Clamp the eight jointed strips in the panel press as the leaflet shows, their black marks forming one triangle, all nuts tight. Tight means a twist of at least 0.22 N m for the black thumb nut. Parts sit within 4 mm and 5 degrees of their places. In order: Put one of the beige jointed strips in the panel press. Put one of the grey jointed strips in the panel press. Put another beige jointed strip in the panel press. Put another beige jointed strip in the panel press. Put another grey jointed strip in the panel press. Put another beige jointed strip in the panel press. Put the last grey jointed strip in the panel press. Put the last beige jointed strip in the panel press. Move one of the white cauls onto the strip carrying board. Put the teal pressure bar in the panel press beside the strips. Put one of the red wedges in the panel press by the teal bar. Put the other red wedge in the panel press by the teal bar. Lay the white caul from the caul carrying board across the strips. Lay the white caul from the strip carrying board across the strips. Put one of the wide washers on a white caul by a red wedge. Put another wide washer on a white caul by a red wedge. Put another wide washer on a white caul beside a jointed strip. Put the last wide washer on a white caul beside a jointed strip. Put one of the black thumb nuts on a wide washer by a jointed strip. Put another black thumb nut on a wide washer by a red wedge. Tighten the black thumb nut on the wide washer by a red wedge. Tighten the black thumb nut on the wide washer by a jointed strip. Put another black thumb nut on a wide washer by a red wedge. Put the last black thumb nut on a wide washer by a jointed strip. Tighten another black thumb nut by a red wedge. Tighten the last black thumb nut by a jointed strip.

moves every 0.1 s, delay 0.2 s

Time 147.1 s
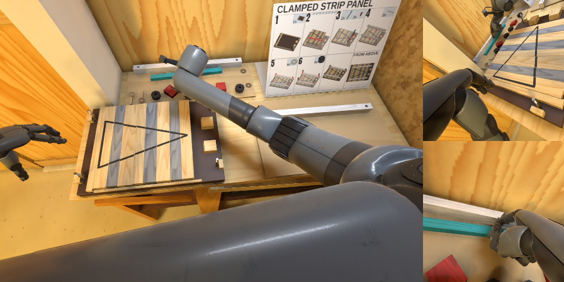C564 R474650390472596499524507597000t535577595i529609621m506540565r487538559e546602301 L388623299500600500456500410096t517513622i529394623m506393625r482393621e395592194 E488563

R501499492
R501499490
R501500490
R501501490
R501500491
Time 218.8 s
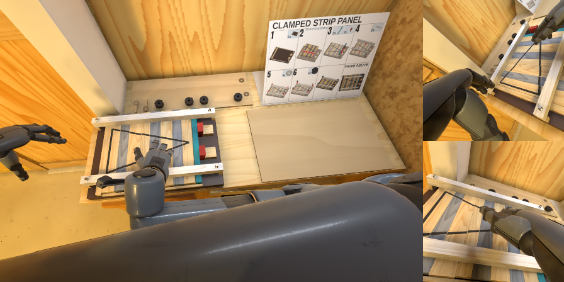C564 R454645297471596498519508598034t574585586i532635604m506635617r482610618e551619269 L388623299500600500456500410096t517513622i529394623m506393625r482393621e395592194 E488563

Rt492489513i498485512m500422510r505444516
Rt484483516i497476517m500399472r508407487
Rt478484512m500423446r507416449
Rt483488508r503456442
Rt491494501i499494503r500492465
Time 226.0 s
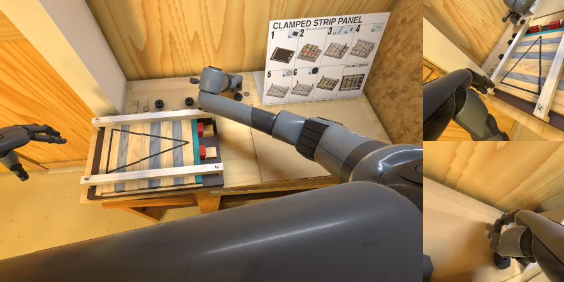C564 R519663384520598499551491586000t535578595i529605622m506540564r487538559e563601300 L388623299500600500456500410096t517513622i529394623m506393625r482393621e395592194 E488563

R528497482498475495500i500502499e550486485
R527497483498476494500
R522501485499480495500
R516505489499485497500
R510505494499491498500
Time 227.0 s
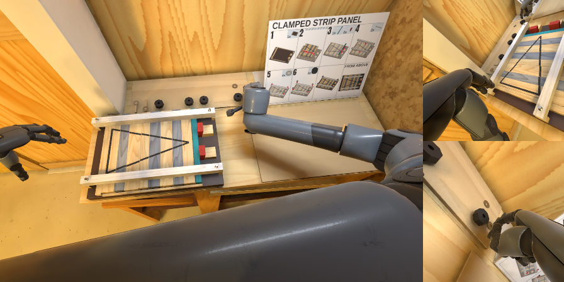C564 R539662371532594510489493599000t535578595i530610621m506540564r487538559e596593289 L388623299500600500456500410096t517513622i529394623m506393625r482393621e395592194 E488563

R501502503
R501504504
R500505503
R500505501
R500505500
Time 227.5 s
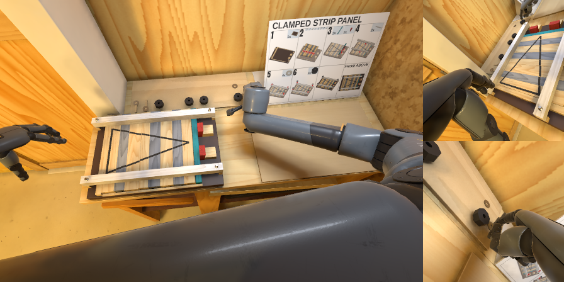C564 R539663372532594510489493599000t535578595i530610621m506540564r487538559e595593289 L388623299500600500456500410096t517513622i529394623m506393625r482393621e395592194 E488563

R500506500
R500505500
R500500500
hold
hold
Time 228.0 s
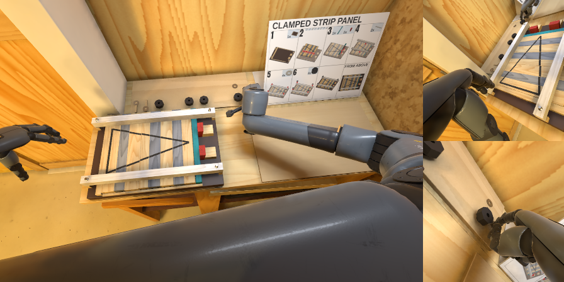C564 R539665373532594510489493599000t535578595i530611620m506540564r487538559e594594289 L388623299500600500456500410096t517513622i529394623m506393625r482393621e395592194 E488563

hold
Ri500499500
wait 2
R501500500
R501501500i500499501
R496501500
R489501501
R485502502
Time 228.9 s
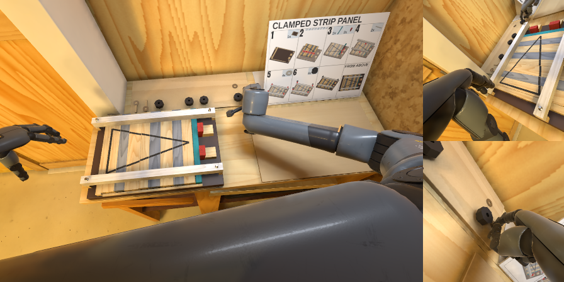C564 R539665373532594510489493599000t535578595i530610620m506540564r487538559e594594289 L388623299500600500456500410096t517513622i529394623m506393625r482393621e395592194 E488563

R484503502
R484504502
R484504501
R484505501
R484505501
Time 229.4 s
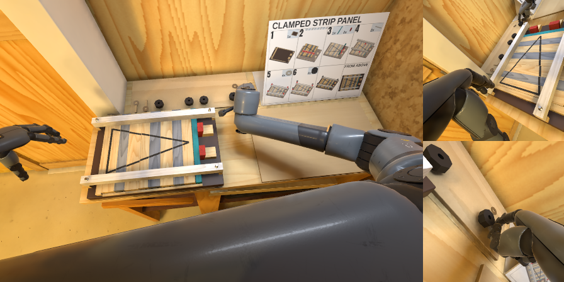C564 R532666374532594511489492599000t535578595i530611621m506540564r487538559e589597291 L388623299500600500456500410096t517513622i529394623m506393625r482393621e395592194 E488563

R484505501
R484505501
R483506501
R483506501i500496501
R484506501
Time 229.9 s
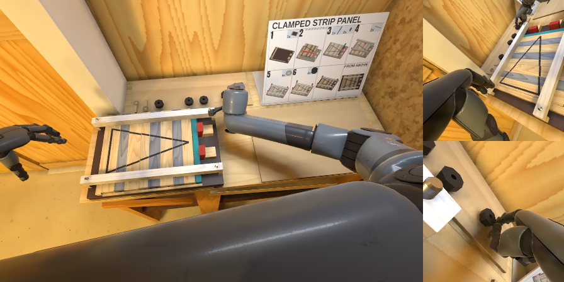C564 R524666375532594512490491599000t535578595i530613620m506540564r487538559e583600294 L388623299500600500456500410096t517513622i529394623m506393625r482393621e395592194 E488563

R484506501i499494502
R483506500i499493502
R483506500
R483507501i499493503
R484507501
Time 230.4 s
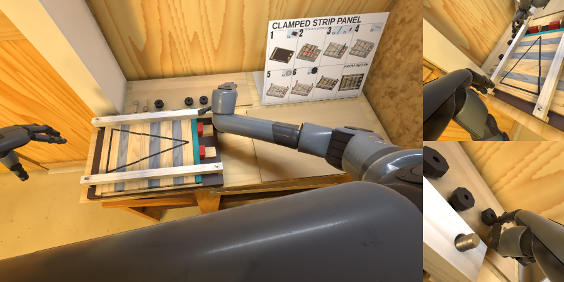C564 R516666376531594512490490599000t535578595i530613619m506540564r487538559e575602296 L388623299500600500456500410096t517513622i529394623m506393625r482393621e395592195 E488563

R488507499497499499500i499493503
Ri499491503
R498507499i499490503
Ri499490504
Ri499490504
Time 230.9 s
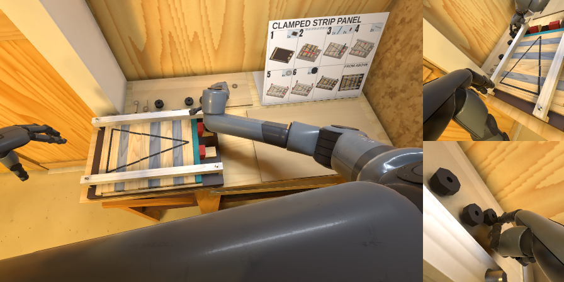C564 R509666377531594513490490599000t535577595i530613619m506540564r487538559e570602297 L388623299500600500456500410096t517513622i529394623m506393625r482393621e395592195 E488563

Ri499489504
hold
hold
R502507499i499489503
Ri499488504
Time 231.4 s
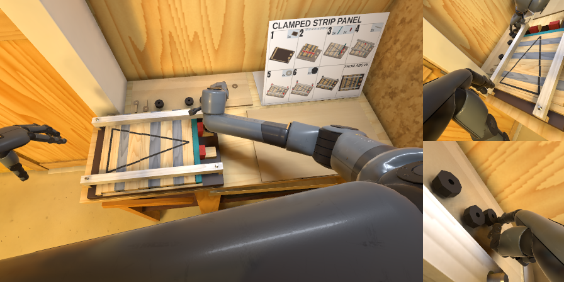C563 R508666377531594513489489599000t535578595i530612620m506540564r487538559e570602297 L388623299500600500456500410096t517513622i529394623m506393625r482393621e395592195 E488563

hold
hold
R502497499495500501500
R503488500494500504500i499488503
R504487501492500512500i499491502
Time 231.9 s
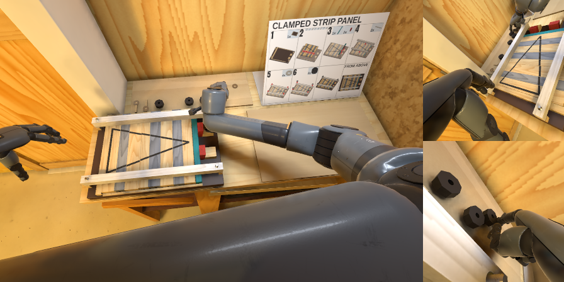C564 R508666377531594513489490599000t535577595i530611621m506540564r487538559e570602297 L388623299500600500456500410096t517513622i529394623m506393625r482393621e395592195 E488563

R504490502490499519500i501505498
R504493501491499519500i501510497
R503494501493500516500i501510497e516494497
R501497501496500509500
R500499501498500503500
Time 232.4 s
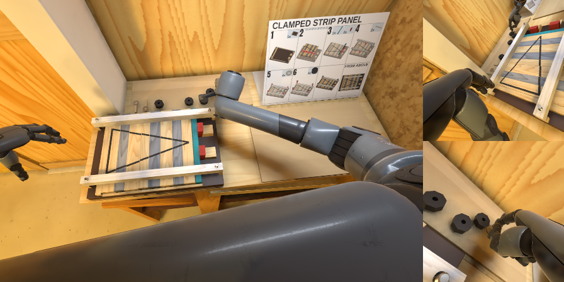C564 R509661376505600499489502599000t535577595i529607621m506540564r487538559e578601295 L388623299500600500456500410096t517513622i529394623m506393625r482393621e395592194 E488563

hold
hold
hold
Rt500493508i500500501m500500501
Rt497472523i500498502m500501504r500500501
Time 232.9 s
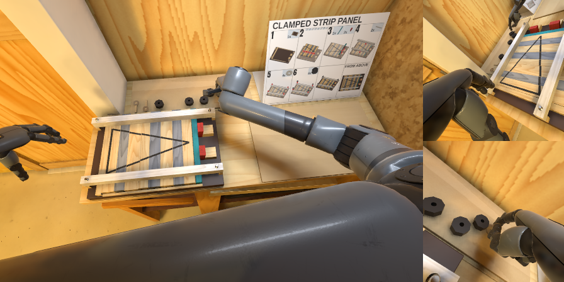C564 R509660376500600496489504599000t535577595i530610620m506540564r487538559e581599295 L388623299500600500456500410096t517513622i529394623m506393625r482393621e395592194 E488563

Rt490438531i500496503m500501506r500501504
Rt485428521i499495502m500502508r500501505
Rt485439506m500502507r500501505
Rt490462496m500502505r500502504
Rt495481496
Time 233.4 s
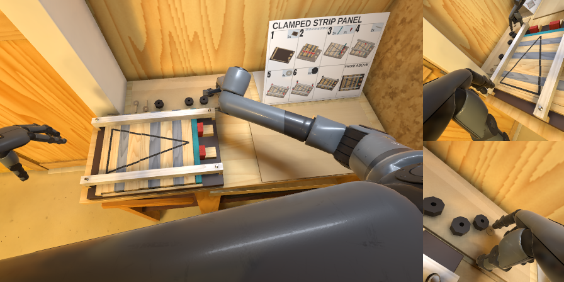C564 R509660376500600496489504599043t524515627i529606623m506542572r487539563e581600295 L388623299500600500456500410096t517513622i529394623m506393625r482393621e395592194 E488563

hold
hold
hold
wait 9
R502484503t500504501i499490502
R506471509501500500500t500509502i499484501
